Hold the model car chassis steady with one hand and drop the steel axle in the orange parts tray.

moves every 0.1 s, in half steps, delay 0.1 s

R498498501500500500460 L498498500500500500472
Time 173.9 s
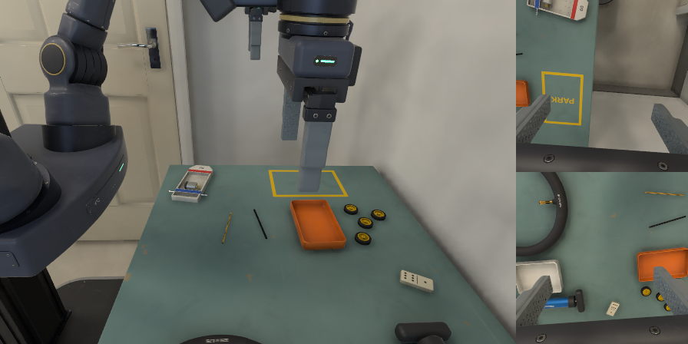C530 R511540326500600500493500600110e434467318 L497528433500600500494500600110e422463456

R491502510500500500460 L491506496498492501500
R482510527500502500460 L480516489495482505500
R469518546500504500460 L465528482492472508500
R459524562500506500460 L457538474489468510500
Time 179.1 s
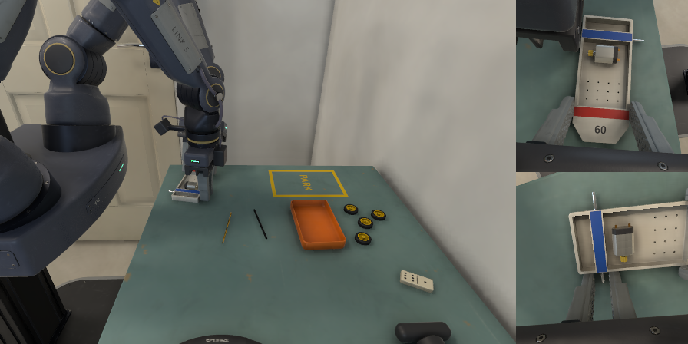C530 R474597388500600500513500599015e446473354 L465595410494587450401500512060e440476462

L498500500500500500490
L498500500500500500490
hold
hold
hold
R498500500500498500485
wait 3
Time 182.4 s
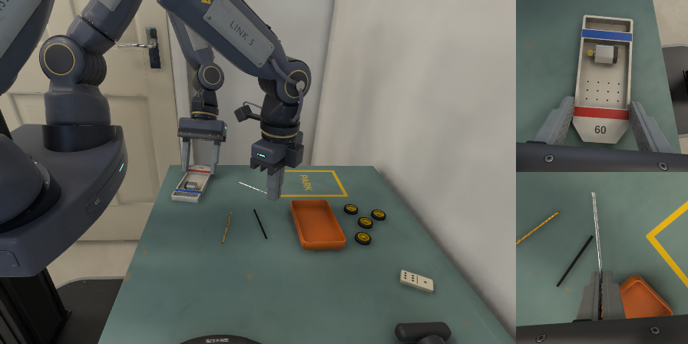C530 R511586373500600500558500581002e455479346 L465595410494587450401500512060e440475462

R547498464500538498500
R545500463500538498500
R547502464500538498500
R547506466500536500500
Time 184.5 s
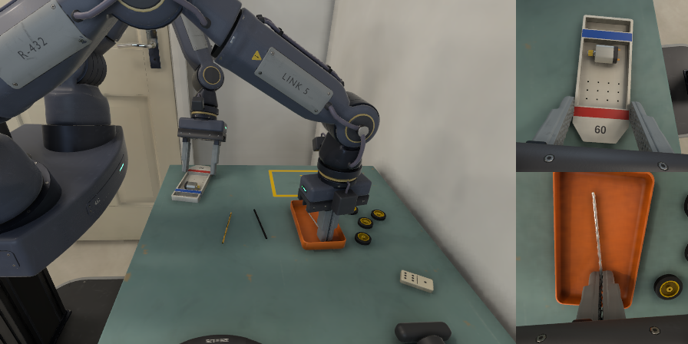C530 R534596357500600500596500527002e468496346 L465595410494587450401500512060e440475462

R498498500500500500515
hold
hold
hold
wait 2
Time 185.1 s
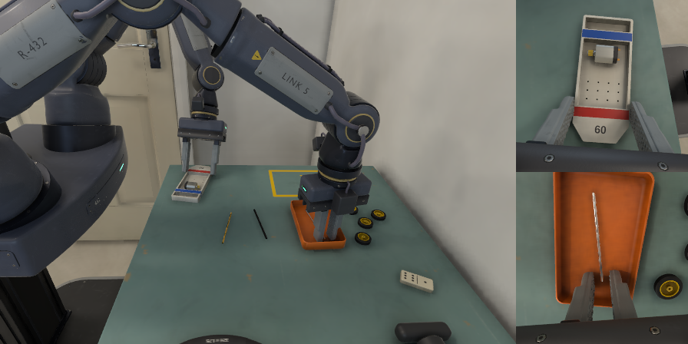C530 R534596357500600500596500527017e468496346 L465595410494587450401500512060e440475462

R498474500
R498428500
R498396500
R498386500
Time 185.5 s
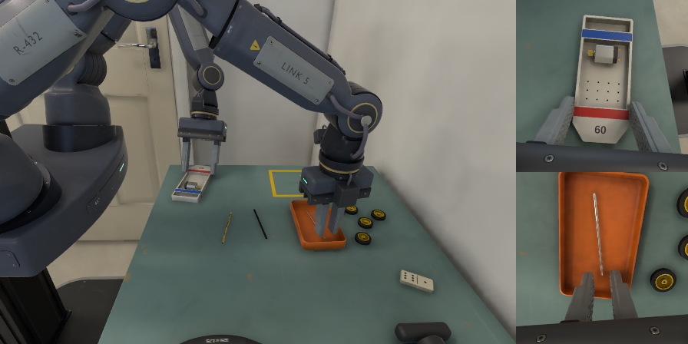C530 R534589357500600500596500527017e466493345 L465595410494587450401500512060e439475462

R498410500
R498454501
hold
hold
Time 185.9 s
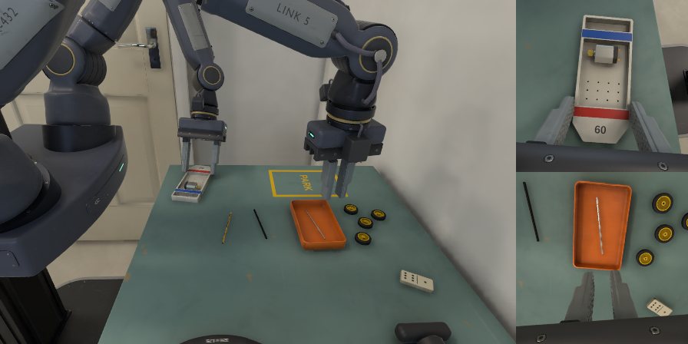C530 R534572357500600500596500527017e461486345 L465595410494587450401500512060e440475462

hold
hold
L498500500500500500522
hold
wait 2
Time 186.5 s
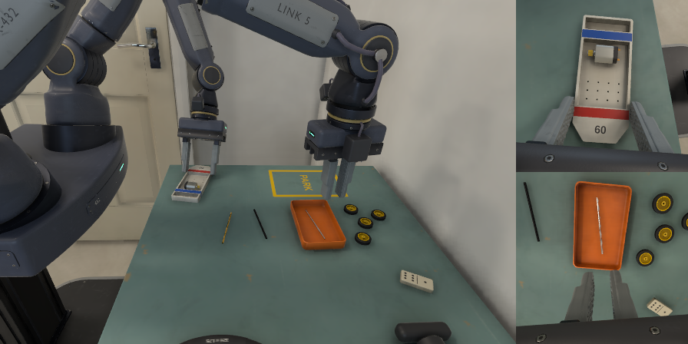C530 R534572357500600500596500527017e461486345 L465595410494587450401500512061e440475462

hold
hold
L498490500
L500454502
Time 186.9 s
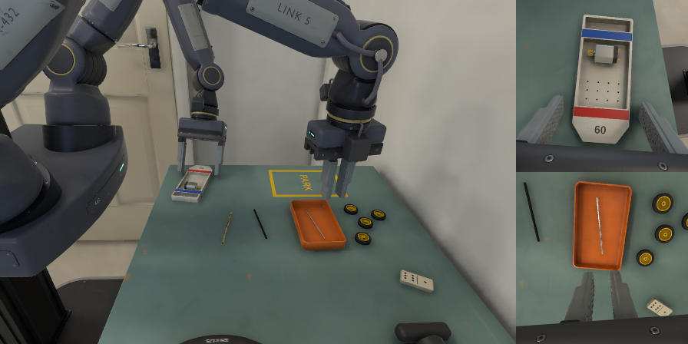C530 R534572357500600500596500527017e461486345 L465595410494587450401500512082e440476462

L500412508
L500392518
L500402527
L501438521
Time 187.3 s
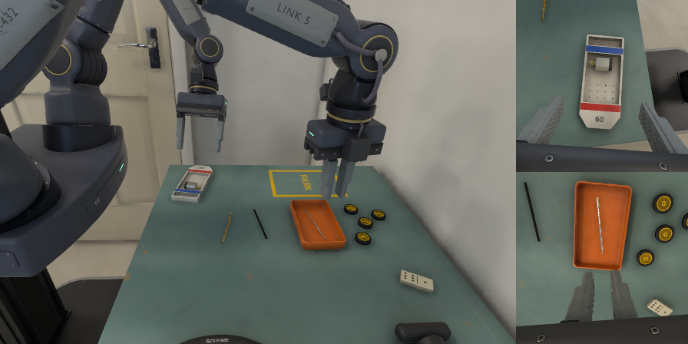C530 R534572357500600500596500527017e461486345 L466578412494587450401501512082e427467461

L500478508
hold
hold
L498500500
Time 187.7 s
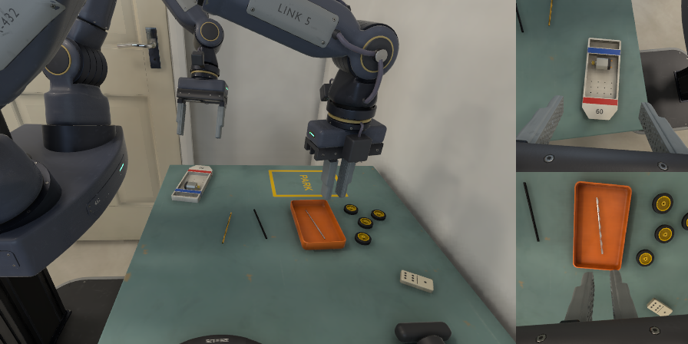C530 R534572357500600500596500527017e461486345 L466573414494587450401500512082e420464462

hold
hold
hold
hold
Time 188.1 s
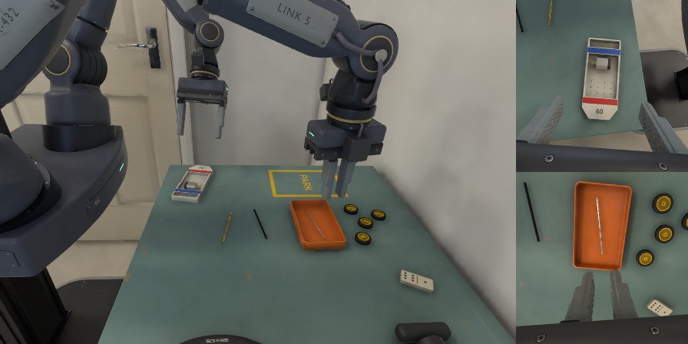C530 R534572357500600500596500527017e461486345 L466573414494587450401500512082e420464462

hold
hold
hold
hold
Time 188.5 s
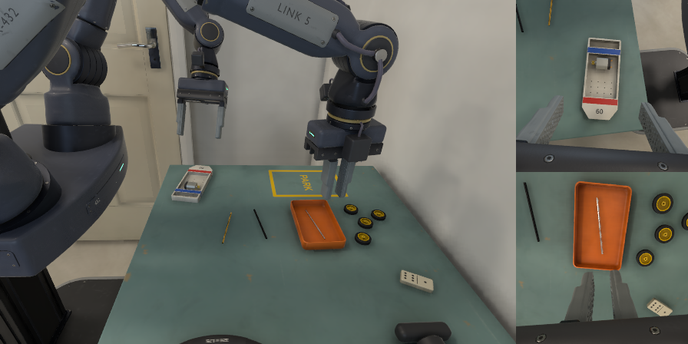C530 R534572357500600500596500527017e461486345 L466573414494587450401500512082e420464462

done
